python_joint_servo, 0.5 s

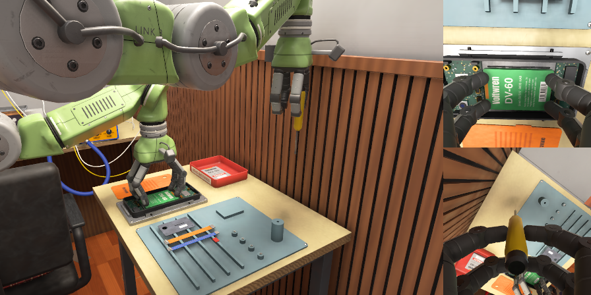R joints -12 36 37 46 106 164 -90, 627 -86 1061, 0 0 -100, -89 -46 0, 11, tips 19 -14 130, 18 13 131, -18 6 130, -18 -6 130. L joints -7 -7 27 88 127 138 127, 453 153 852, 1 0 -100, -99 14 0, 63, tips 19 39 147, 18 -40 146, -18 -40 147, -18 42 146. Torso joints 770. Base. Camera 116 -478 1218, 61 72 -34, 76 -65 0
right.servo_j([-0.202, 0.624, 0.639, 0.799, 1.842, 2.863, -1.573])
right.gripper.move(0.011)
right.move_thumb(0.019, -0.014, 0.130)
right.move_index(0.018, 0.013, 0.131)
right.move_middle(-0.018, 0.006, 0.130)
right.move_ring(-0.018, -0.006, 0.130)
left.servo_j([-0.124, -0.124, 0.475, 1.539, 2.222, 2.407, 2.210])
left.gripper.move(0.063)
left.move_thumb(0.019, 0.039, 0.147)
left.move_index(0.018, -0.040, 0.146)
left.move_middle(-0.018, -0.040, 0.147)
left.move_ring(-0.018, 0.042, 0.146)
torso.move(0.770)
base.move(0.000, 0.000, 0.000)

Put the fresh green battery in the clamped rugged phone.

right.servo_j([-0.202, 0.635, 0.623, 0.800, 1.848, 2.856, -1.567])
right.gripper.move(0.000)
right.move_thumb(0.018, -0.006, 0.126)
right.move_index(0.021, -0.002, 0.122)
right.move_middle(-0.018, -0.005, 0.122)
right.move_ring(-0.018, 0.006, 0.122)
left.servo_j([-0.122, -0.108, 0.440, 1.530, 2.258, 2.358, 2.244])
left.gripper.move(0.048)
left.move_thumb(0.019, 0.030, 0.145)
left.move_index(0.018, -0.024, 0.144)
left.move_middle(-0.018, -0.024, 0.144)
left.move_ring(-0.018, 0.025, 0.144)
